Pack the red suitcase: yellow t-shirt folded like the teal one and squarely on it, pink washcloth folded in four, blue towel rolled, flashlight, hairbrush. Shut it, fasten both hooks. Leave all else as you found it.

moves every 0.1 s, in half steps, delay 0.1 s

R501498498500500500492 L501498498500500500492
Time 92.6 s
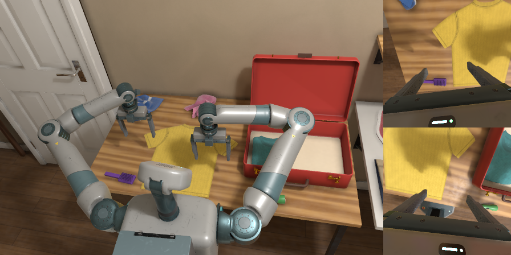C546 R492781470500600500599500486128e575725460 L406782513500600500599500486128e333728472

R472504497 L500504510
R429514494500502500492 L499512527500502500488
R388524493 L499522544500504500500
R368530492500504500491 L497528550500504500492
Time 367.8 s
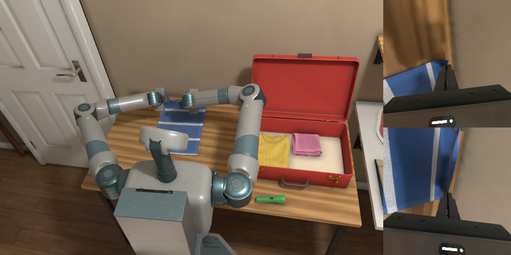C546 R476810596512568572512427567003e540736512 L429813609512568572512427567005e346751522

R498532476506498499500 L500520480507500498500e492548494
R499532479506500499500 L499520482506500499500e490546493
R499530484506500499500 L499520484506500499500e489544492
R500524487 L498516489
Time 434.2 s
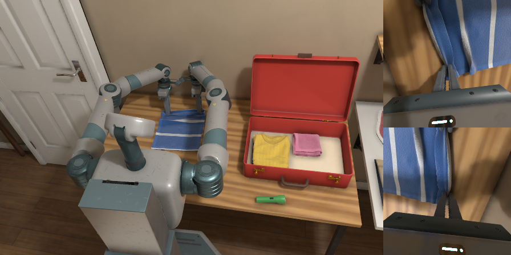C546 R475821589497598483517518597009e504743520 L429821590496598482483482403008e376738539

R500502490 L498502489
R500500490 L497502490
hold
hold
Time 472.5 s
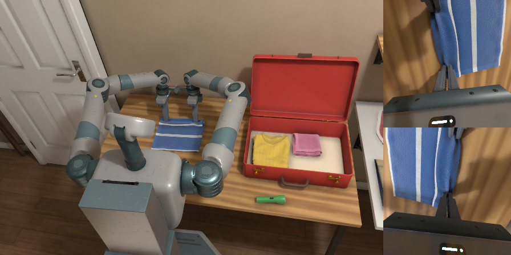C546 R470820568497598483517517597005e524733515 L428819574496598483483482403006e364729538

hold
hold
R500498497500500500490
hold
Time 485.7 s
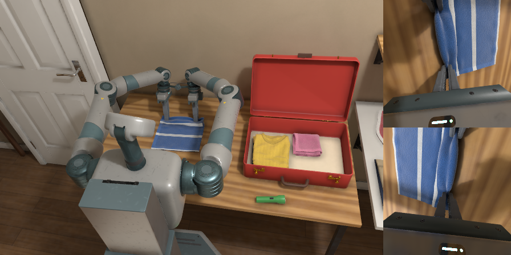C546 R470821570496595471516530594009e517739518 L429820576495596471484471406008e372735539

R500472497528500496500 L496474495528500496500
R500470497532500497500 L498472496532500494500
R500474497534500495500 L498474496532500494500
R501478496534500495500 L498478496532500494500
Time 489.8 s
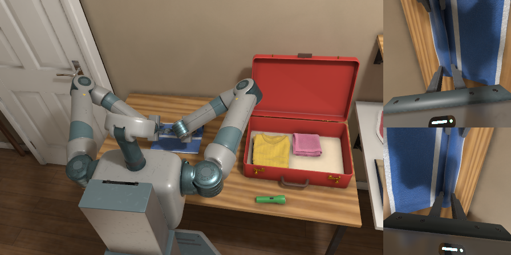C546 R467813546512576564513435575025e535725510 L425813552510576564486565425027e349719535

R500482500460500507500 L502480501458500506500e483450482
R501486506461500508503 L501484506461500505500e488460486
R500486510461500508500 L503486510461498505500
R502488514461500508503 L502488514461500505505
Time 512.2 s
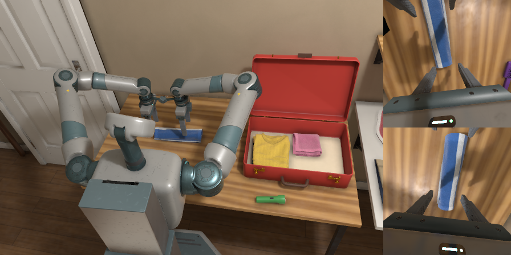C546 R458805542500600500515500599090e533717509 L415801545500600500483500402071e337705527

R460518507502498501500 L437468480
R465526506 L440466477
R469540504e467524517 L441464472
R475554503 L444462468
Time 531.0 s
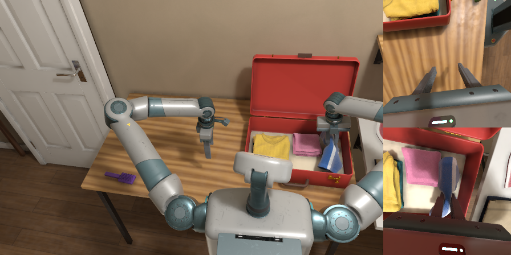C546 R626798489511599498597489478019e669708426 L489788486499600500484500401071e410700464

R514510495
R522522494500500497500e512528497
R528526493e515538496
R526528492500500497500
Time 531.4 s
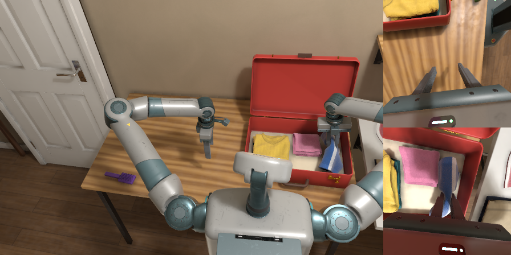C546 R628800488512599497597487479019e670710425 L489788486500600500484500401071e410700464

R522526494
R519526495
R516524495
R516524495
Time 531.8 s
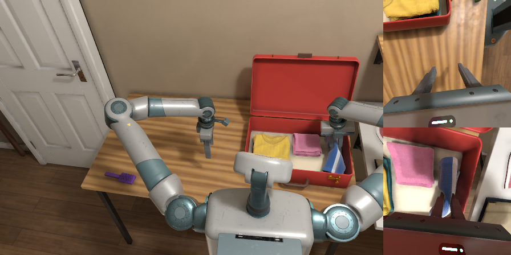C546 R632805487513599497597487479019e673715424 L489788486499600500484500401071e410700464

R514524495
R511520496
hold
hold
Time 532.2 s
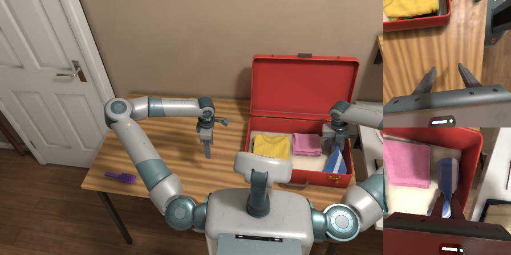C546 R635809487513599497597487479019e674717423 L489788486499600500484500401071e410700464

hold
hold
R496504499
R494510501
R493516500
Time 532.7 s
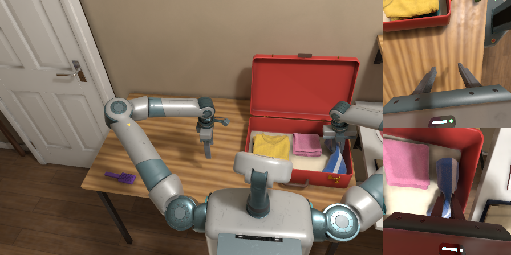C546 R635810487513599497597487479019e674717423 L489788486499600500484500401071e410700464

R493518500
R493518500
R493518500
R493518500
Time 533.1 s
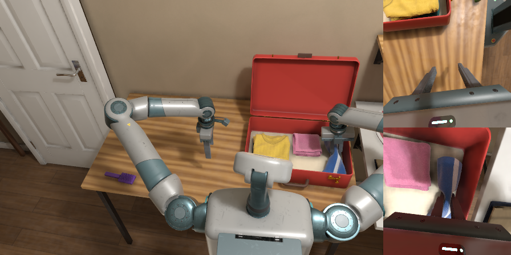C546 R634814487513599497597487479019e674719425 L489788486499600500484500401071e410700464

R493518500
hold
hold
R498500499
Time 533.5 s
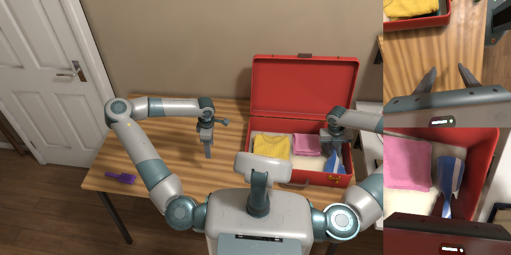C546 R633816487513599497597486479019e673720426 L489788486499600500484500401071e410700464

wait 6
R498500499500500500510
R496502499500500500521
hold
R493500500501500498514
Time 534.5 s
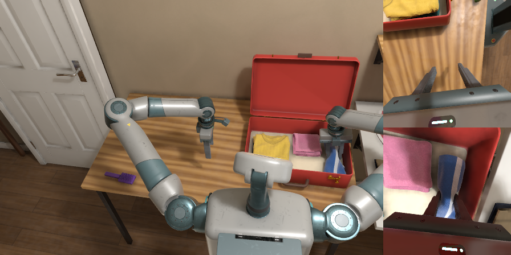C546 R632817487513599497597487479040e673721426 L489788486499600500484500401071e410700464

R490496500
R488492499e490488510
R488480499e494488505
R490466500500500503503e493482502
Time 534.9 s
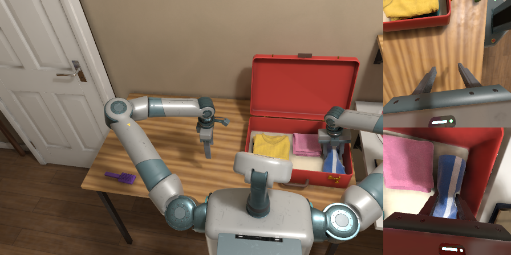C546 R631817488514599497597486479054e672720427 L489788486499600500484500401071e410700464

R490448500
R490434500499500504500
R488426499501500506500
R488424499501500506505
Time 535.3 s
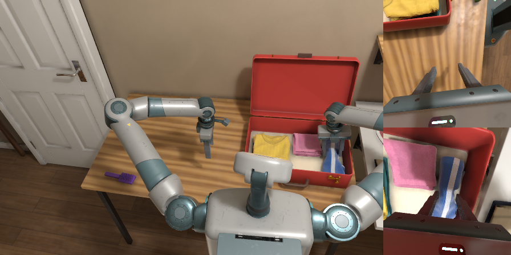C546 R630810488512599498597487479057e672716426 L489788486499600500484500401071e410700464

R487426500501500506500
R486430502502500507504
R485432506501500508500e496472492
R484434511502500511504
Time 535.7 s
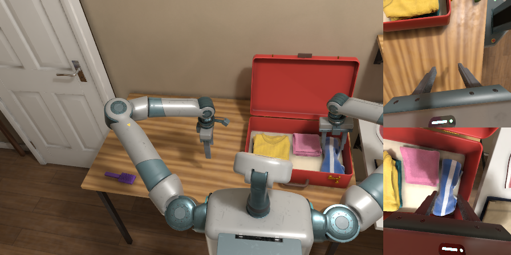C546 R628798488509600498597491479066e672712423 L489788486499600500484500401071e410700464

R482432514503500512500
R482438514503500512500
R487454510503500510500
hold
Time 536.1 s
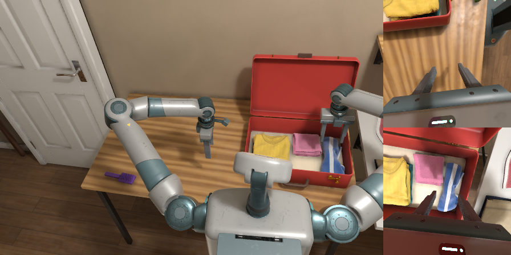C546 R625787491502600500598498479070e672708421 L489788486499600500484500401071e410700464

hold
R498496499
hold
hold
R495516466500500500503
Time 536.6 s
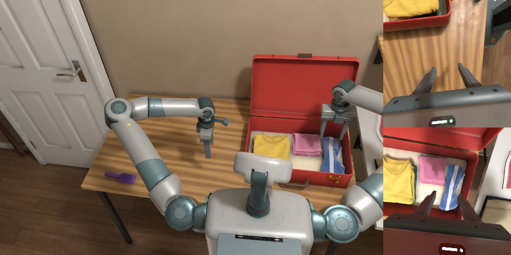C546 R624784491500600500598500479070e672708421 L489788486499600500484500401071e410700464

R494536435
R491552413
R492554411e531524459 L500498497
R491556426
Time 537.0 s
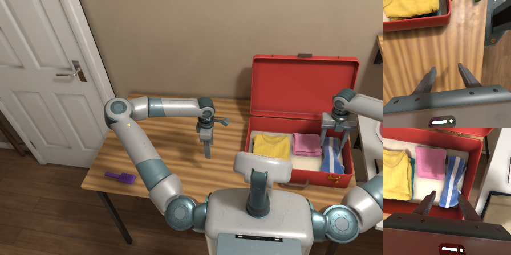C546 R623790482500600500598500479073e676711417 L489788486500600500484500401071e410700464

R494556442
R495556461500500500503
R498556473
R499556482
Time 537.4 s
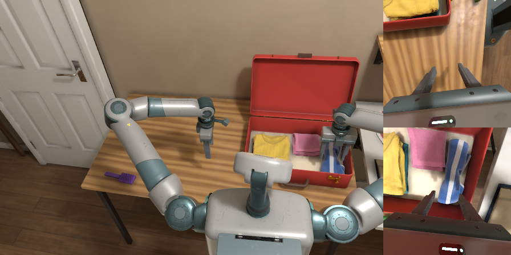C546 R622799473500600500598500479076e680715412 L489788486500600500484500401071e410700464

R499556484
R500556487
R500558490e500520510
R499558492
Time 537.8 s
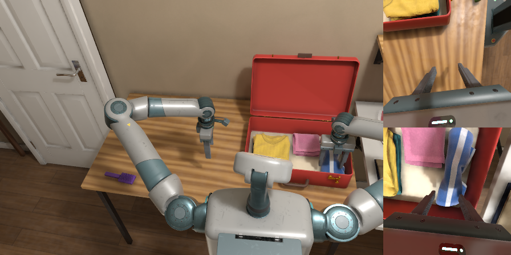C546 R622809470500600500598500479076e681719412 L489788486499600500484500401071e410700464

R499554494
R499538494
R500520497
R500504497500500500500
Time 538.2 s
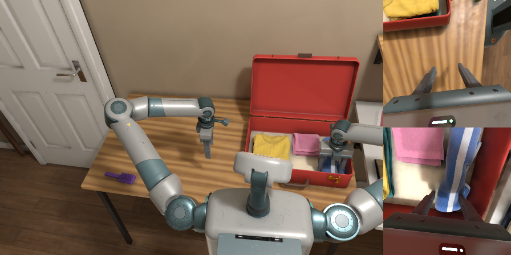C546 R622818470500600500598500479076e681723414 L489788486499600500484500401071e410700464

hold
R498498499
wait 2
R498498499500500500482
hold
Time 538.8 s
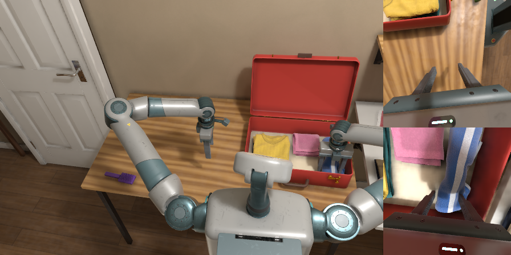C546 R622818470500600500598500479076e681723414 L489788486499600500484500401071e410700464

hold
hold
R501498498500500500490
hold
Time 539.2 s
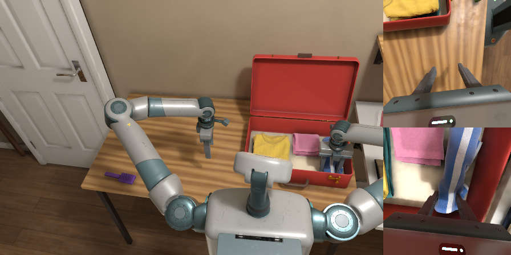C546 R622818470500600500598500479048e681723414 L489788486499600500484500401071e410700464

R498496499500500500490
hold
R496494499500500500490
R497492498
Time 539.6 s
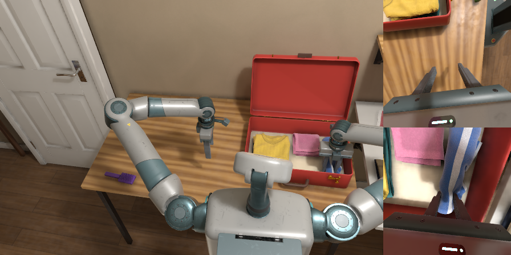C546 R622818470500600500598500479028e681723414 L489788486499600500484500401071e410700464

R498490499500500500490
R498490499
R498492499500500500497
R498494499
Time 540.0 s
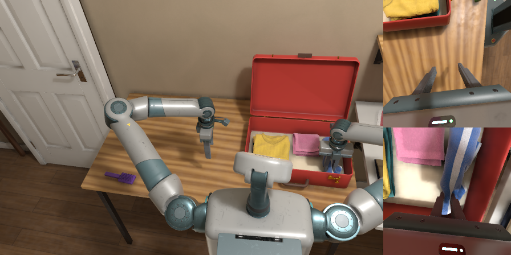C546 R622817470500600500598500479019e681722414 L489788486499600500484500401071e410700464

hold
hold
hold
R496478499
R493458500
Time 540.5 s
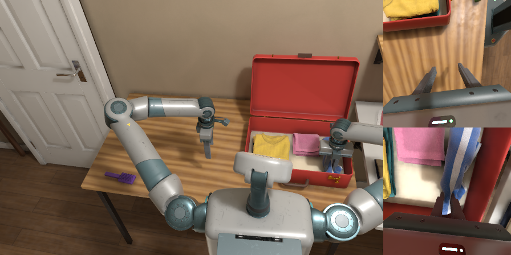C546 R622816470500600500598500479019e680722414 L489788486499600500484500401071e410700464

R490442500
R490438500
R489436502e493468500
R489436502e493468500
